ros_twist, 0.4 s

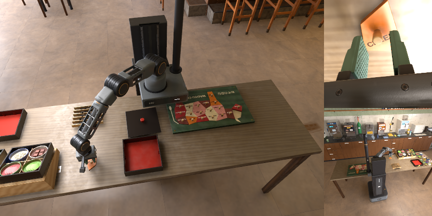R 464 -446 35, -1 0 -100, 6 -100 0, 32. Base. Camera 1076 -150 1148, -63 12 -77, 19 98 0

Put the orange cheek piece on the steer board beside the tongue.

twist: {linear: {x: 0.009, y: 0.000, z: -0.051}, angular: {x: 0.00, y: 0.01, z: 0.00}}
gripper: {position: 0.000}
cmd_vel: {linear: {x: 0.000, y: 0.000}, angular: {z: 0.000}}
